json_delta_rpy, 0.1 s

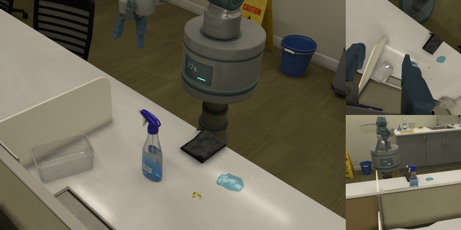R 480 -6 364, 0 5 -100, -23 97 5, 81. Camera 1341 937 1022, -60 -54 -60, -69 72 5

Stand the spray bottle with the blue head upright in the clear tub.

{"arm": {"position": {"x": 9.9, "y": 17.4, "z": -6.8}, "rotation": {"roll": 1.3, "pitch": -1.0, "yaw": 6.6}, "grip": 0.86}}
